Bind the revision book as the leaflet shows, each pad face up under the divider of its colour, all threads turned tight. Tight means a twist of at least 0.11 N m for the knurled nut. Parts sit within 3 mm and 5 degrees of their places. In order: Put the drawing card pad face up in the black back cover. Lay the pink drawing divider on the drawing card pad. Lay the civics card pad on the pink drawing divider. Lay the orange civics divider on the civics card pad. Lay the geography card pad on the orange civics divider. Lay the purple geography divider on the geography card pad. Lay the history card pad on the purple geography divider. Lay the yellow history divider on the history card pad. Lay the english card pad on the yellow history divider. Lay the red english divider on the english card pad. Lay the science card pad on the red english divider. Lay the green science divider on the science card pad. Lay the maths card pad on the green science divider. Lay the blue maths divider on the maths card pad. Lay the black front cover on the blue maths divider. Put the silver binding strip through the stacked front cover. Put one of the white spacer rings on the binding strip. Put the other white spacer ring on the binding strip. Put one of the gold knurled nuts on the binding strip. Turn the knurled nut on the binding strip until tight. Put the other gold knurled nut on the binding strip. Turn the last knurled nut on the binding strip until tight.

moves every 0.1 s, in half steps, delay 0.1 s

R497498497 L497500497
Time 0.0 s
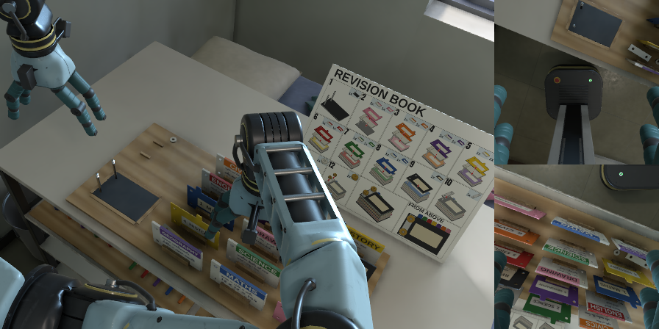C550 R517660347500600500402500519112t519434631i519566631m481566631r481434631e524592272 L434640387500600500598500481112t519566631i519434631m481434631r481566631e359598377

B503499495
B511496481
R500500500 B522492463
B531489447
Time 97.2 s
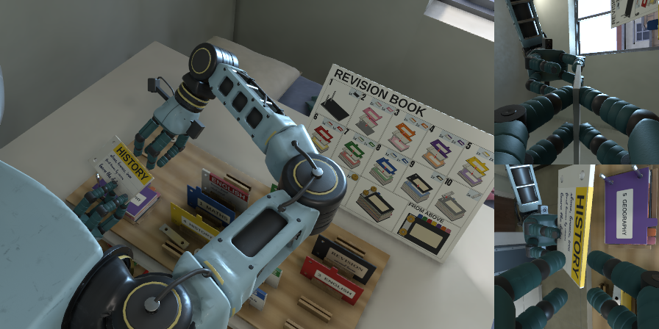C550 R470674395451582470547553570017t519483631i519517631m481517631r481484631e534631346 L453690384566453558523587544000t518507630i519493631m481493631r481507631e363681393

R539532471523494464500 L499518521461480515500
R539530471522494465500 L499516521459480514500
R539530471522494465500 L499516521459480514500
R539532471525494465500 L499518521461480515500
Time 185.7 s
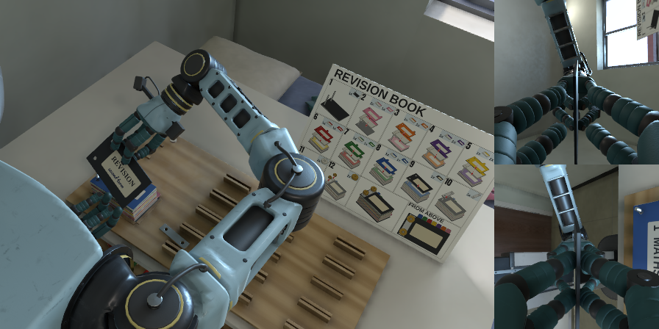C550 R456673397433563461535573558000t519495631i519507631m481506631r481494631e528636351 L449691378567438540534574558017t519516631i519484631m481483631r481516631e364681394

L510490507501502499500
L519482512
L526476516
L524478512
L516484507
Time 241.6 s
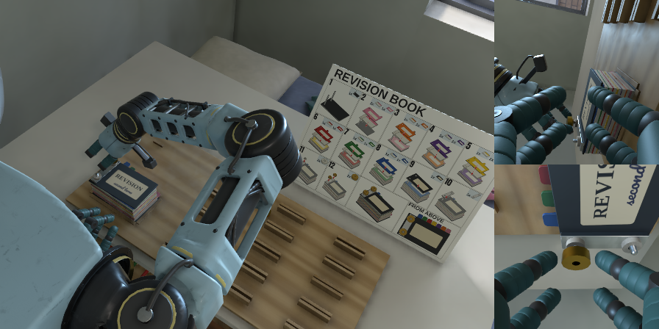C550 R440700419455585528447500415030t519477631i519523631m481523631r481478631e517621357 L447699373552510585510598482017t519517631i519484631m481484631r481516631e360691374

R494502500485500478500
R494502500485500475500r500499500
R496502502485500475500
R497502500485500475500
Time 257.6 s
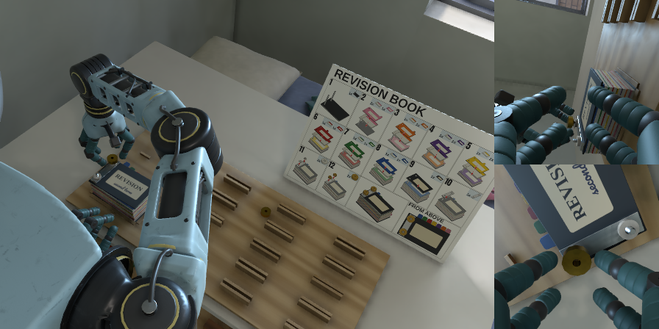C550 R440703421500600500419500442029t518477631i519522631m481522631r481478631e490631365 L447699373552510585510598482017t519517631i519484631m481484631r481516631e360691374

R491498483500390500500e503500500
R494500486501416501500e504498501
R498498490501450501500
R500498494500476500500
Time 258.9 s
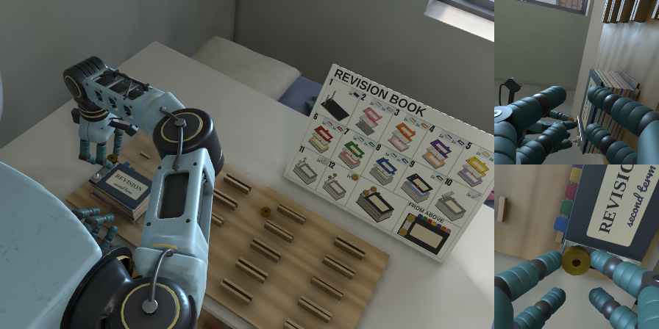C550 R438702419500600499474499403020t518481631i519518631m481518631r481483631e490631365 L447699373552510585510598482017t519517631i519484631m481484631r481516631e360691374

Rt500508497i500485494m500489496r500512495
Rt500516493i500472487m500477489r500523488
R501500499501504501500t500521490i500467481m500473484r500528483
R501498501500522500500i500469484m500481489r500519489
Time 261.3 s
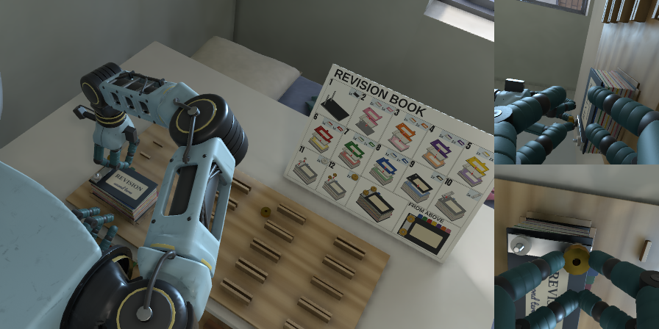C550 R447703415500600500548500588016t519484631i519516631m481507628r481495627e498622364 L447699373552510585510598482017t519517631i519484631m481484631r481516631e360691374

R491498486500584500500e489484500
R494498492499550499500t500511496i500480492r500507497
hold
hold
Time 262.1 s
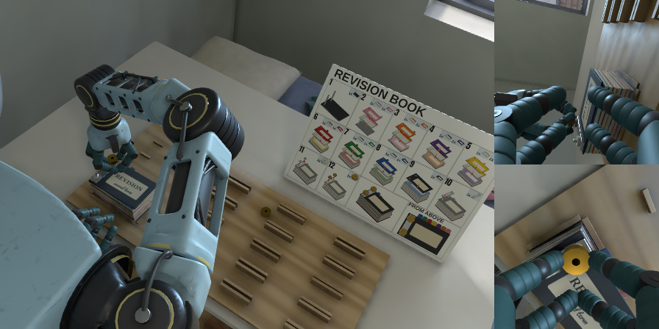C550 R445703413500600500589500546017t519483631i519516631m481507628r481495628e496620364 L447699373552510585510598482017t519517631i519484631m481484631r481516631e360691374

hold
Rt500508497i500486495m500495498r500504498
Rt500503499i500495498m500498499r500501499
Rt500499500i500501500m500501500r500499500
Rt500497500i500503500m500503500r500497500
Rt500495500i500505500m500505500r500495500
Rt500494500i500506500m500510502r500488502
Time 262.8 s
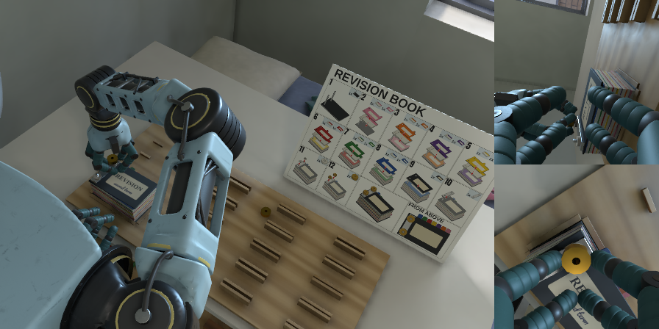C550 R445703413500600500589500546022t519481631i519519631m481509628r481493628e496619364 L447699373552510585510598482017t519517631i519484631m481484631r481516631e360691374

Rt500497500i500504499m500511502r500488502
Rm500509502r500489502
R501498499500496500500m500506502r500493502
R503498500500478500500m500504501
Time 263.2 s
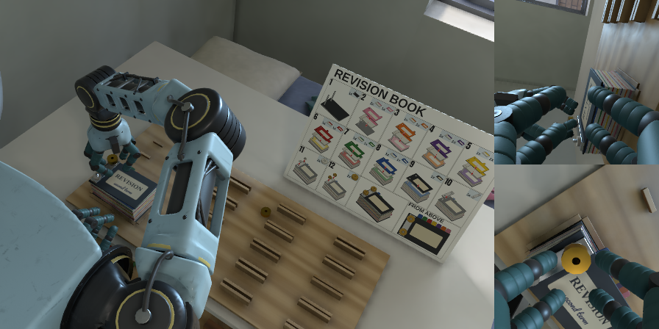C550 R445703413500600500589500546030t519477631i519523631m481519630r481481630e496619364 L447699373552510585510598482017t519517631i519484631m481484631r481516631e360691374

R506498503500454500500i500500501
R510498507500420500500
R513500510500392500500r500499500e508516500
R512500514500376500500e503514500
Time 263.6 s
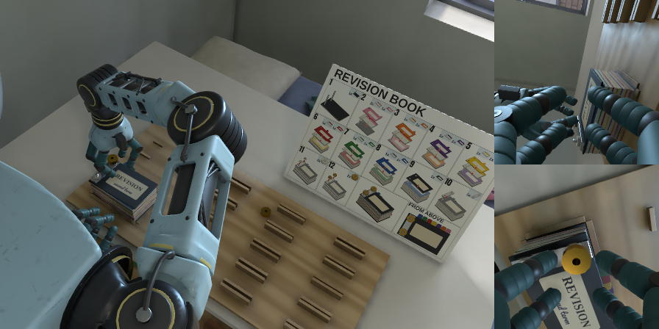C550 R446703414500600500570500572030t519477631i519523631m481522631r481478631e497621364 L447699373552510585510598482017t519517631i519484631m481484631r481516631e360691374

R507500515500370500500
R503498517500368500500
R500498517500368500500
R498498517501368501500e487518505
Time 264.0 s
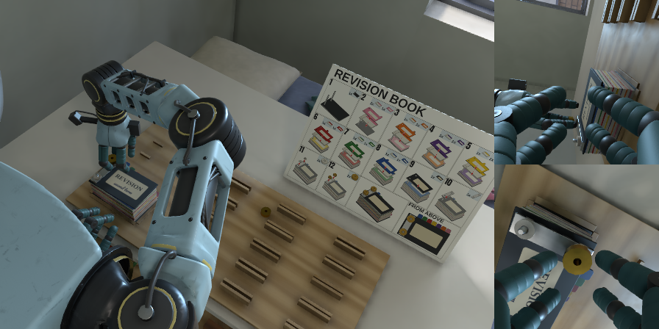C550 R447703417500600500499500600030t519477631i519523631m481522631r481477631e497624364 L447699373552510585510598482017t519517631i519484631m481484631r481516631e360691374

R495500517501368501500e483514503
R489500514501368501500
R486500512501370499500
R483498509501370499500
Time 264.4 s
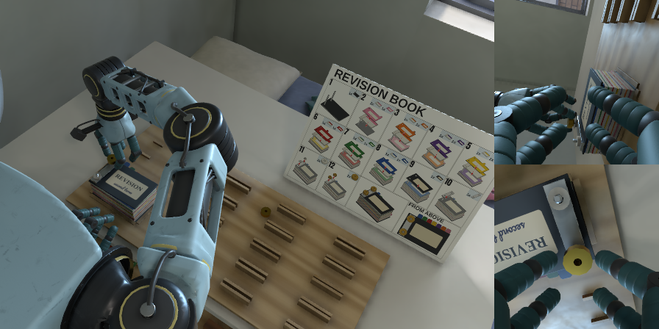C550 R446703421499600499428500569030t519477631i519523631m481522631r481477631e495627365 L447699373552510585510598482017t519517631i519484631m481484631r481516631e360691374

R482498505501370499500e479512502
R480498501501368501500e480508503
R480500498501368501500e486506500
R480500495501368501500e489508500
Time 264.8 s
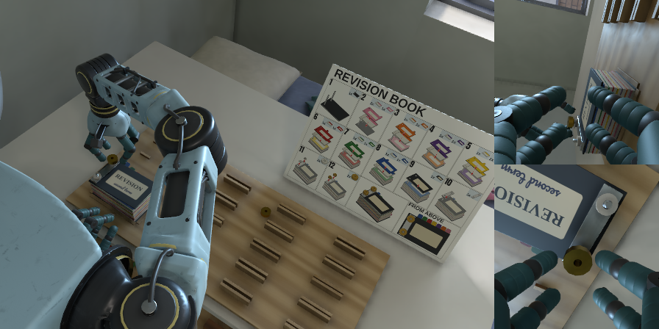C550 R443703422500600500400500498030t519477631i519523631m481522631r481477631e491630365 L447699373552510585510598482017t519517631i519484631m481484631r481516631e360691374

R481498491500368500500e489508500
R484498488500370500500e496506499
R488498483500372500500e499504501
R491498483501390501500e504498501
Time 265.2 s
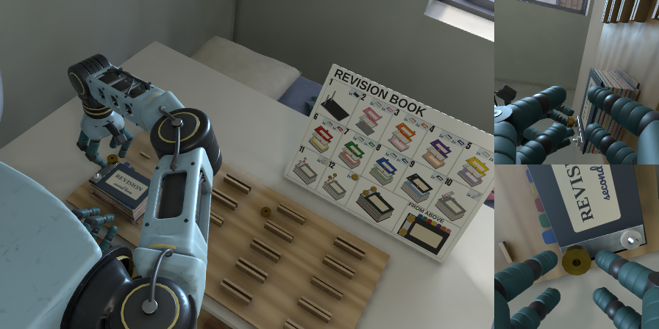C550 R439703421500600499431499427030t519477631i519523631m481522631r481477631e490631365 L447699373552510585510598482017t519517631i519484631m481484631r481516631e360691374

R494498486501416501500
R498500490500450500500
hold
hold
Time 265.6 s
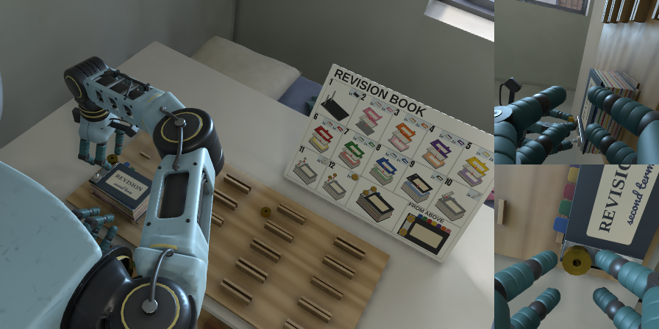C550 R438703419500600500472500404030t519477631i519523631m481522631r481477631e490631365 L447699373552510585510598482017t519517631i519484631m481484631r481516631e360691374

R500498497
hold
Rt500504500i500494499m500495500r500504500
hold
Rt500504500r500504500
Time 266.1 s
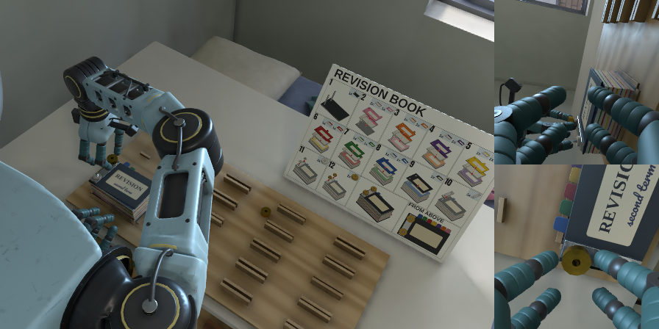C550 R438703419500600499473499404026t519479631i519521631m481521631r481479631e490631365 L447699373552510585510598482017t519517631i519484631m481484631r481516631e360691374

Rt500504500i500495500m500495500r500504500
Rt500504500m500496500r500504500
Rt500499500i500501500r500504500
Rt500508497i500487495m500488496r500512496
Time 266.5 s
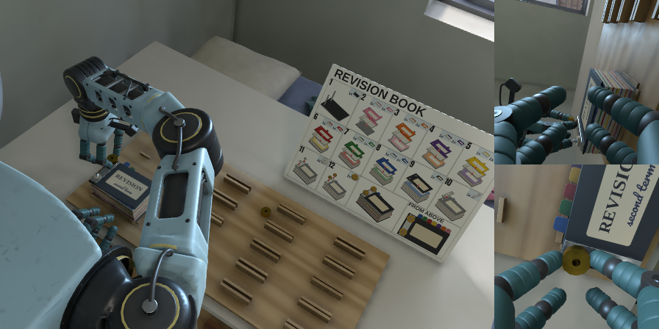C550 R438703419500600499473499404019t519482631i519518631m481515631r481483631e490631365 L447699373552510585510598482017t519517631i519484631m481484631r481516631e360691374

Rt500517492i500474487m500477488r500523488
R501500499501502501500t500522490i500468482m500472483r500528483
R501498501503522500500t500519491i500470484m500481488r500519488
R504498504501546499500t500519492m500483490r500517491
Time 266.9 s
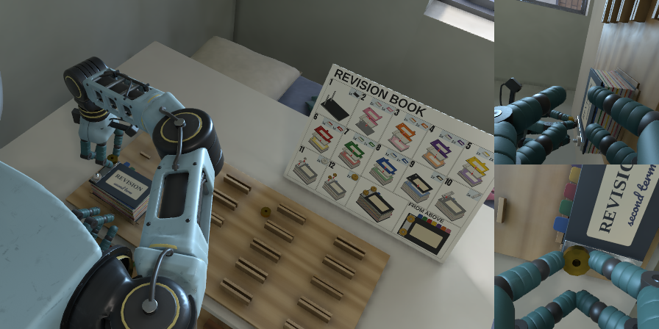C550 R438703419499600500472499404016t519484630i519516630m481505627r481494626e490631365 L447699373552510585510598482017t519517631i519484631m481484631r481516631e360691374

R506498508500580500500i500471485
R512498511500606500500t500518492r500516491
R514498511500624500500t500518493i500472486m500484491e497496500
R519498509500630500500e499490501
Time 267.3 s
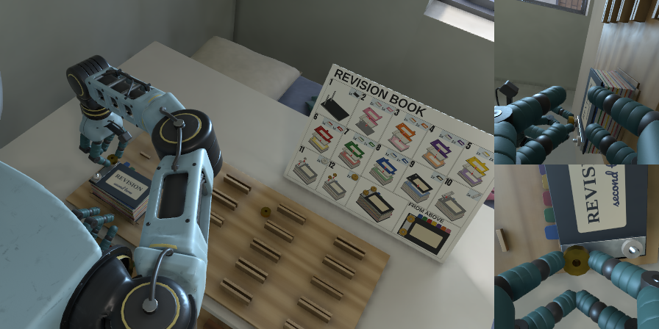C550 R439703421500600500430500428016t519484630i519516630m481505627r481494627e490632365 L447699373552510585510598482017t519517631i519484631m481484631r481516631e360691374

R520498505500632500500
R523498502500632500500t500517493i500473487m500485492r500515492
R521498498500632500500t500516493i500474487m500486492r500514492
R522498494500632500500t500515494i500474488m500487493r500513493e516488498 Le500502500
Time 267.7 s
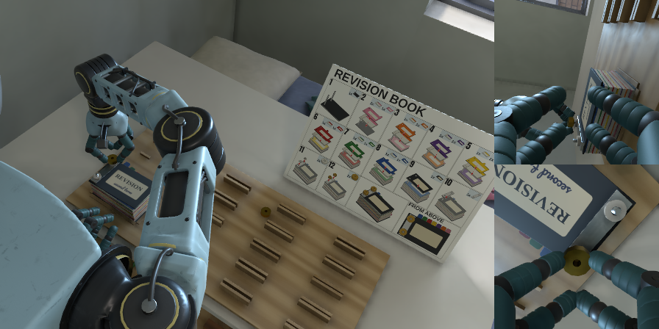C550 R443703422500600500400500499016t519484630i519517631m481505627r481494627e491630365 L447699373552510585510598482017t519517631i519484631m481484631r481516631e360691374

R521498490500632500500i500475488e518482498
R518498487500632500500i500475489r500512494
R517498483500630500500t500514495m500488494
R514498480500630500500i500476489e520484497
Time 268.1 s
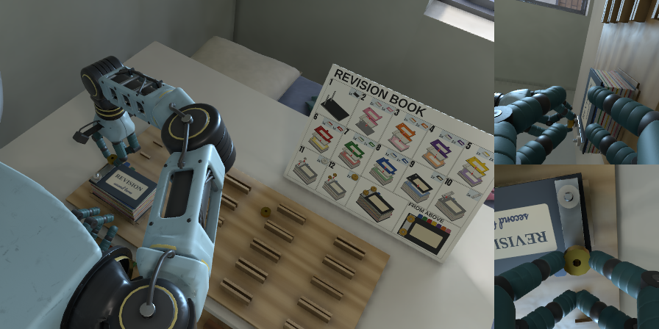C550 R446703421500600500430499571016t519484630i519516631m481505627r481494627e494628365 L447699373552510585510598482017t519517631i519484631m481484631r481516631e360691374

R509498479499630499500r500511494e513478495
R505498477497632500500
R501498476499632501500t500513495i500477490m500490495r500510495
R498498476500632500500i500478490e504482498
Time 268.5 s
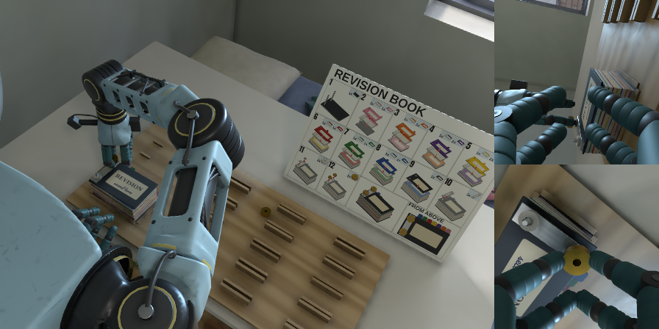C550 R447703417500600500501500600016t519484630i519517631m481505627r481494627e497625364 L447699373552510585510598482017t519517631i519484631m481484631r481516631e360691374

R494498478500632500500t500512496i500479491m500491496r500509496e499480499
R490498479500628500500e492480500
R488500483500610500500e490484499
R491498486500584500500i500480491m500492495r500508496
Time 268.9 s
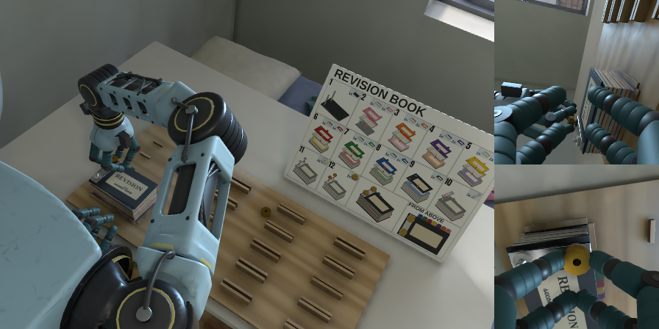C550 R446703414500600500571500570016t519484631i519517631m481505628r481494627e497621364 L447699373552510585510598482017t519517631i519484631m481484631r481516631e360691374

R496498490500550500500t500511496i500480492m500492496
Ri500481492m500493496r500507497
Rt500510496m500493497
Rr500506497
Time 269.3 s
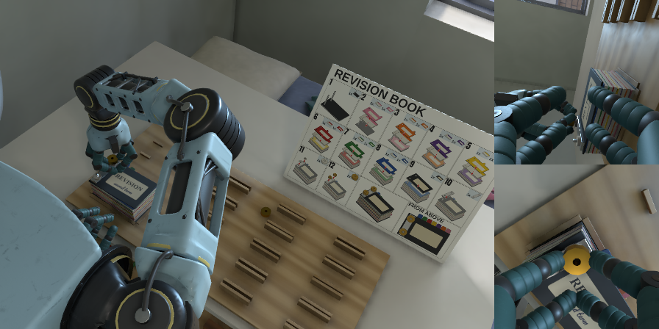C550 R445703413500600500589500546017t519484631i519517631m481505627r481494627e496620364 L447699373552510585510598482017t519517631i519484631m481484631r481516631e360691374

R503498497500500500500
hold
Rt500508497i500486494m500495497r500505497
Rt500503499i500495498m500498499r500502499
Rt500499500i500501500m500501500r500499500
Rt500497500i500503500m500503500r500497500
R500500497t500495500i500505500m500505500r500495500
Rt500494500i500506500m500511502r500490502
Rt500497500i500503500m500512503r500489503
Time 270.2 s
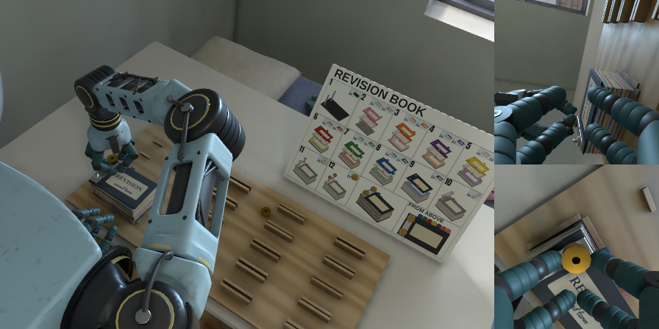C550 R445703413500600500589500546023t519480631i519519631m481508628r481491628e496620364 L447699373552510585510598482017t519517631i519484631m481484631r481516631e360691374

Rm500511503r500490503
R501498499500496500500
R504498498500478500500m500504501r500496501
R507498501500454500500
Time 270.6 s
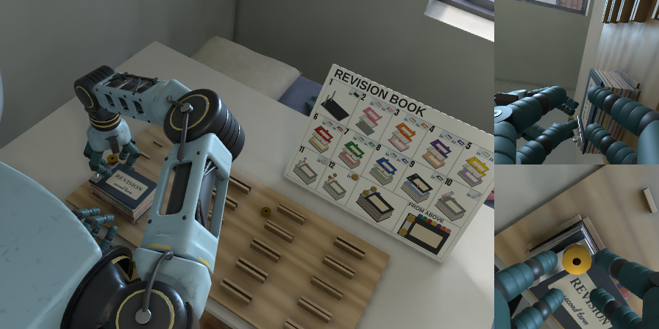C550 R445703413500600500588500547030t519477631i519523631m481520631r481480631e496620364 L447699373552510585510598482017t519517631i519484631m481484631r481516631e360691374

R510498507500420500500
R512500511500392500500m500501500e507518501
R512500514501376501500e503514503
R510500515500370500500
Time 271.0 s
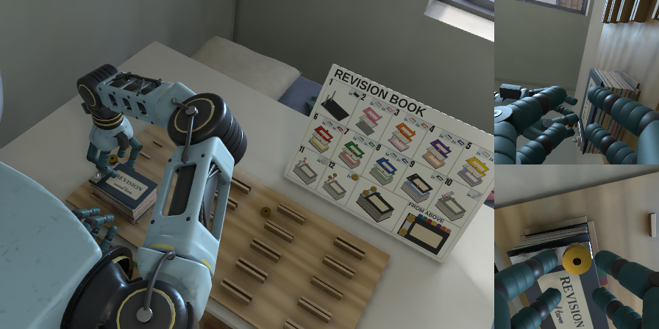C550 R446703415500600500563500578030t519477631i519523631m481522631r481478631e497622364 L447699373552510585510598482017t519517631i519484631m481484631r481516631e360691374

R506498517500368500500
R502498518500368500500
R495498517500368500500e486520503
R492500517500368500500e480518503
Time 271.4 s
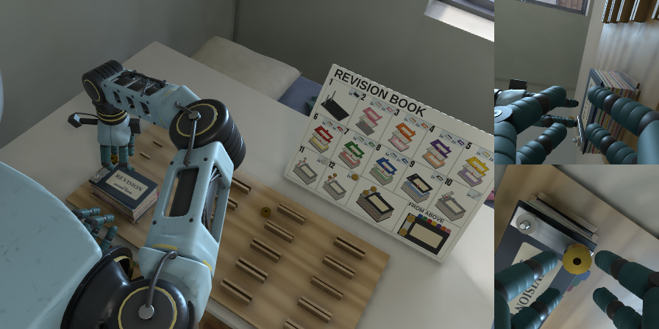C550 R447703418500600500489500599030t519477631i519523631m481522631r481478631e497626364 L447699373552510585510598482017t519517631i519484631m481484631r481516631e360691374

R489500514500368500500e477516503
R486500512501368501500e480514503
R483498509501368501500e480516503
R480498506501368501500e479512502
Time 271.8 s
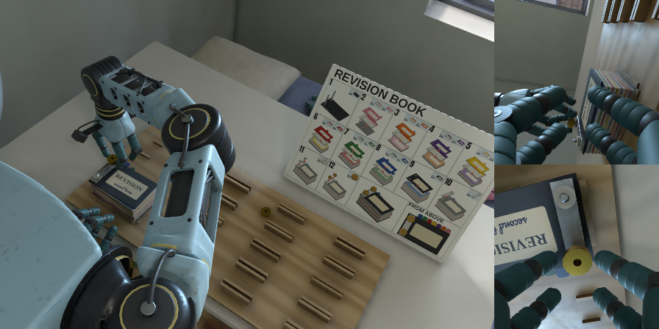C550 R445703421500600499421500562030t519477631i519523631m481522631r481478631e494629365 L447699373552510585510598482017t519517631i519484631m481484631r481516631e360691374

R480498501500368500500e479510502
R480498498501368499500e482506502
R481498493503368500500e487506499
R481498491501368501500e496508499
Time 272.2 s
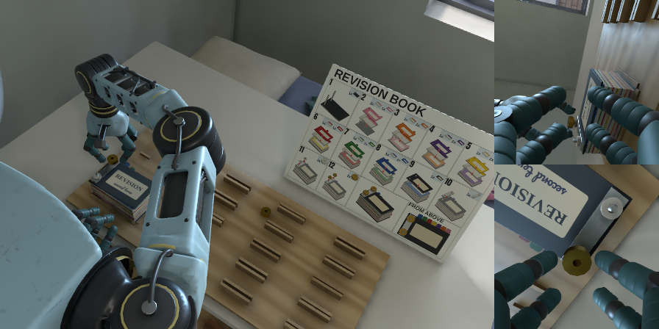C550 R442703422500600499401500487030t519477631i519523631m481522631r481478631e490630365 L447699373552510585510598482017t519517631i519484631m481484631r481516631e360691374

R486500486500368500500e499506499
R488500483500372500500e500504500
R491498483500390500500
R493498485500416500500
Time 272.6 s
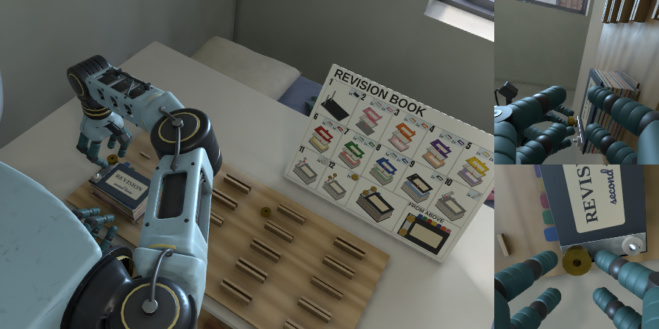C550 R439703420500600500440500420030t519477631i519523631m481522631r481478631e490631365 L447699373552510585510598482017t519517631i519484631m481484631r481516631e360691374

R497500489500450500500
R500500494
hold
hold
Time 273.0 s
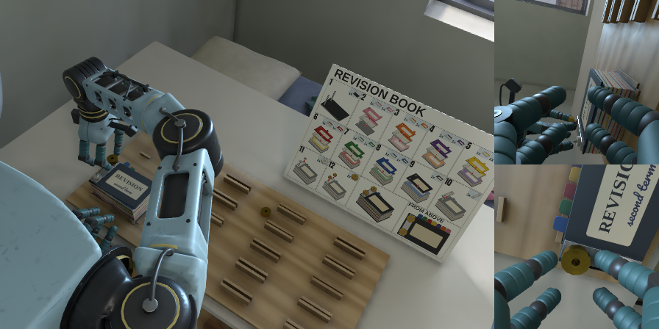C550 R438703419500600500475500403030t519477631i519523631m481522631r481478631e490632365 L447699373552510585510598482017t519517631i519484631m481484631r481516631e360691374

hold
Rt500504500i500495500m500495500r500505500
hold
Rt500504500i500495500m500495500r500505500
Rt500504500i500495500m500495500r500505500
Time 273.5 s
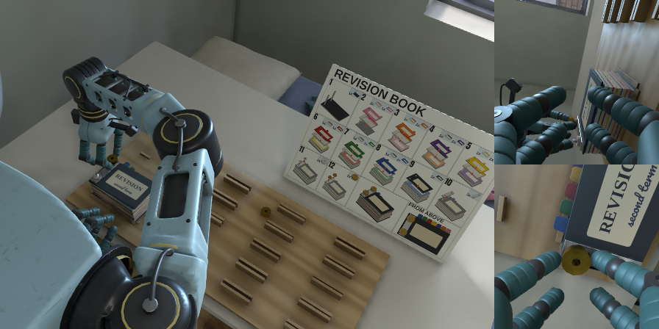C550 R438703419500600499475499403023t519480631i519519631m481519631r481482631e490632365 L447699373552510585510598482017t519517631i519484631m481484631r481516631e360691374

Rt500504500i500495500m500496500
Rt500501500i500499500m500499500r500501500
Rt500508497i500486495m500487495r500513495
Rt500517493i500474487m500476488r500524488
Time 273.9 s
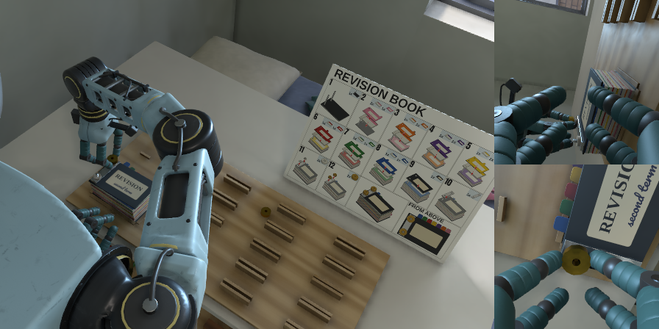C550 R438703419500600499475499403020t519482631i519518632m481515631r481485631e490632365 L447699373552510585510598482017t519517631i519484631m481484631r481516631e360691374

R501498499501510501500t500519491i500470484m500474485r500526485
R503498503501532501500t500517493i500473486m500484491r500516491
R506498508500564500500i500474487m500485492r500515492
R509498511500596500500t500516494i500475488m500486493r500514493e490494502
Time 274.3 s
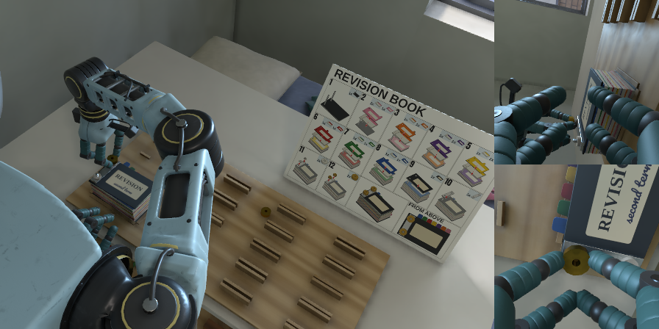C550 R438703419499600500464500407016t519484630i519516631m481505627r481495627e491632365 L447699373552510585510598482017t519517631i519484631m481484631r481516631e360691374

R513498512500618500500t500515494m500487493r500513493
R517498511501628499500i500476489
R519498507500630500500t500514495i500477490m500488494r500512494
R521498504500632500500i500478490m500489494r500511494e508494500 Le500502500
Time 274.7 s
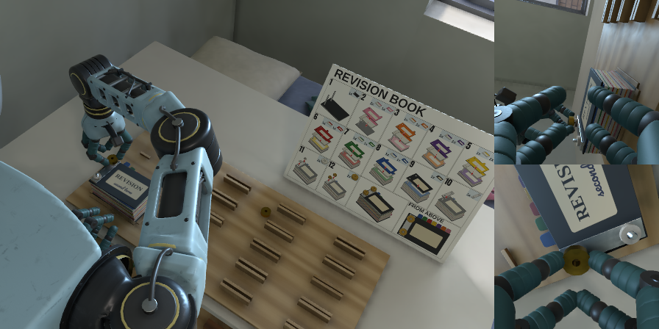C550 R440703422500600500413500451016t519484630i519516631m481506627r481495627e490631365 L447699373552510585510598482017t519517631i519484631m481484631r481516631e360691374

R523498499500632500500t500513495m500489495r500511495e513490501
R523498497500632500500r500510495e516488498
R521498492500632500500m500490495e518490498
R520498488500632500500i500479491e520484497
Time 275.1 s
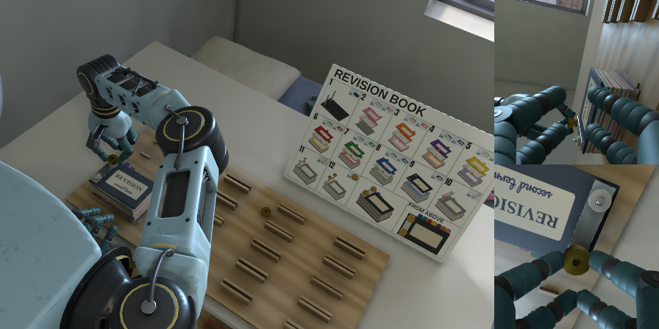C550 R444703422500600500404500528016t518484630i519516631m481506628r481494628e492630365 L447699373552510585510598482017t519517631i519484631m481484631r481516631e359691374

R518498484500632500500t500512495i500480491m500491495r500509495
R515498481500632500500t500512496r500509496
R512498478499632501500e520484497
R508498477499632501500e511482500
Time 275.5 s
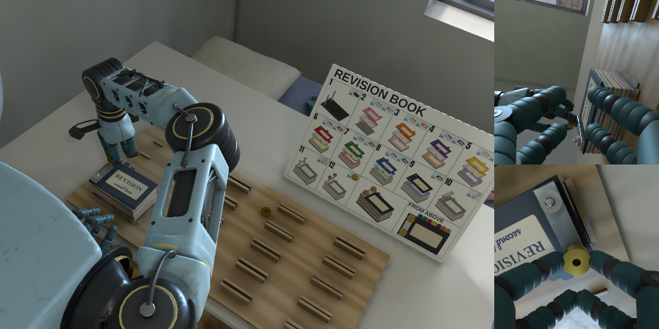C550 R447703420500600501453499588016t518484630i519516631m481506628r481494628e496627364 L447699373552510585510598482017t519517631i519484631m481484631r481516631e359691374

R504498476499632501500e511480497
R498498476499632499500t500511496i500481492m500492496r500508496e501482499
R494498478499632499500e500484497
R491498478500632500500e496480499
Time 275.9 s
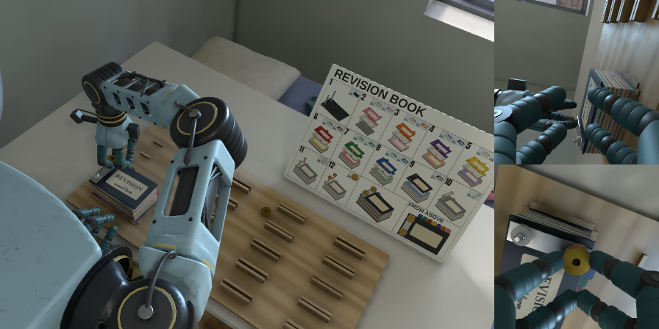C550 R447703416500600500530500595017t518484631i519516631m481506628r481494628e498624364 L447699373552510585510598482017t519517631i519484631m481484631r481516631e359691374

R490498482500620500500i500482493m500493497r500507497e493482499
R490498485500598500500
R493498490500566500500
R496498493500536500500t500510497
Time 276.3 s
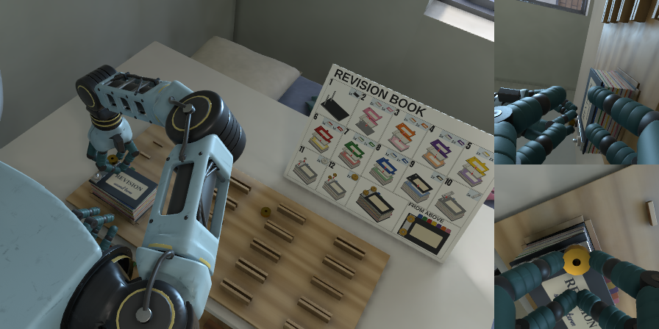C550 R445703414500600500583500555017t518484631i519517631m481506628r481494628e497621364 L447699373552510585510598482017t519517631i519484631m481484631r481516631e359691374

Ri499482493m500493497
Ri499483493r500506497
Ri499483493m500494497
Rt501509497i499484494r500505498
Rt500505499i500492498m500497499r500503499
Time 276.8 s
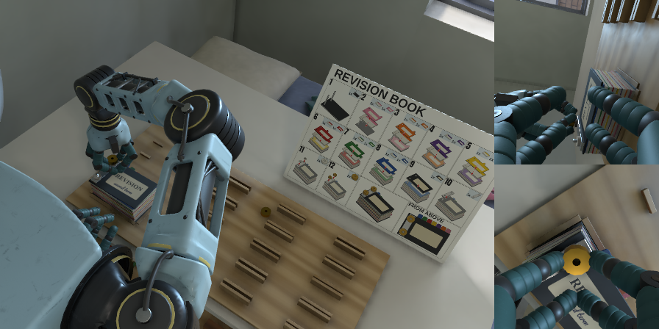C550 R445703413500600500589500546017t518484631i519517631m481506628r481494628e496620364 L447699373552510585510598482017t519517631i519484631m481484631r481516631e360691374

Rt499500500i500499500m500499500r500501500
Rt500498500i500502500m500502500r500498500
Rt500496500i500504500m500504500r500496500
Rt500493500i500506499m500510501r500489501
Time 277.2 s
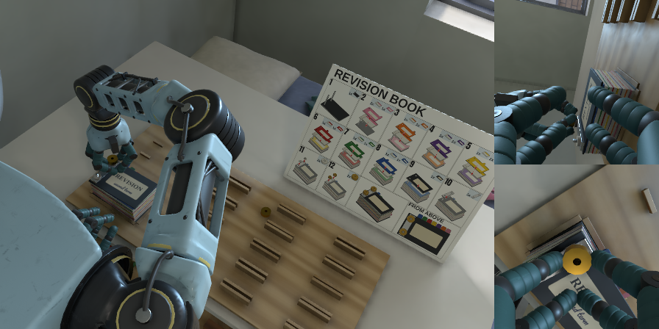C550 R445703413500600500589500546021t518482631i519519632m481508629r481493629e496620364 L447699373552510585510598482017t519517631i519484631m481484631r481516631e359691374

Rt500495500m500512502r500488502
Rt500498500i500502500m500511502r500489502
hold
R503500500500488500500i500499500m500504501r500496501
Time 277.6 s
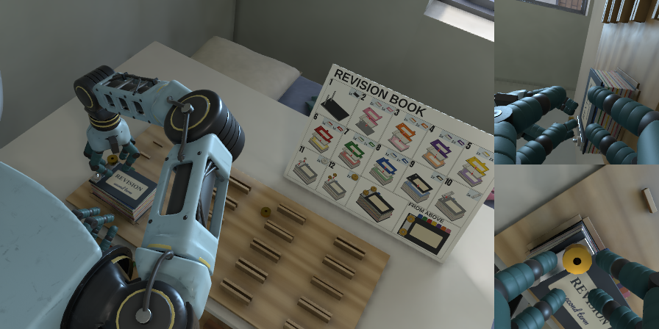C550 R445703413500600500589500546030t518477631i519523631m481519630r481481630e496620364 L447699373552510585510598482017t519517631i519484631m481484631r481516631e359691374

R506500500500468500500m500503501r500497501
R510498504500436500500
R512498508501404501500e507510501
R512498514501382501500e504512501
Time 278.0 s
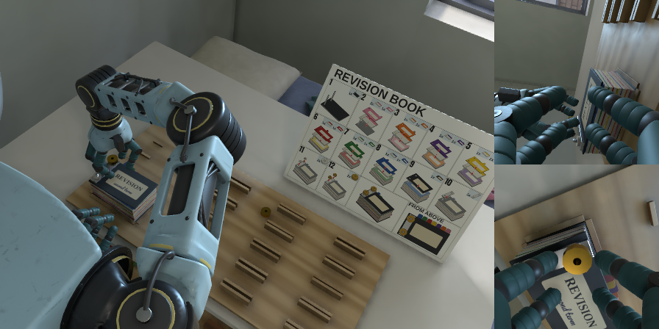C550 R446703414500600500575500566029t518477631i519523631m481522631r481478631e497621364 L447699373552510585510598482017t519517631i519484631m481484631r481516631e359691374

R510500515500372500500
R506498517500368500500
R503500517500368500500
R499498518500368500500e489522503
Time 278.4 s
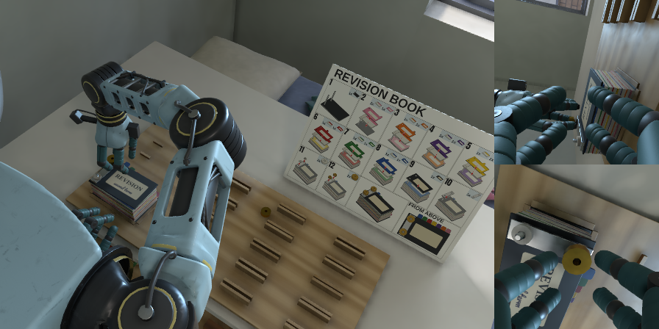C550 R447703417500600500508500600029t518477631i519523631m481522631r481478631e498624364 L447699373552510585510598482017t519517631i519484631m481484631r481516631e359691374

R495500517500368500500e480516503
R490500516500368500500e479514502
R488500513501368501500e479516505
R485498510501368501500e482514502
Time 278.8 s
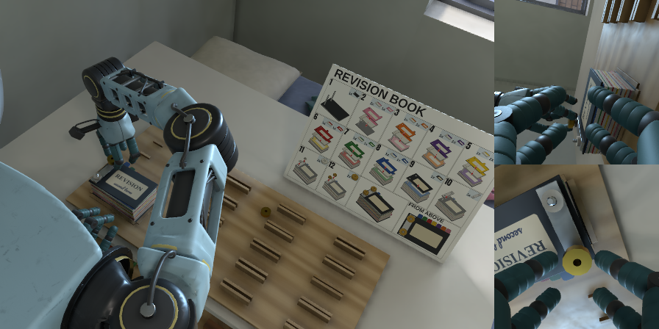C550 R446703420500600499435500576029t518477631i519523631m481522631r481478631e495628365 L447699373552510585510598482017t519517631i519484631m481484631r481516631e360691374

R482498508501368501500e477512503
R480498503501368499500
R480498501501368499500
R480500495500368500500
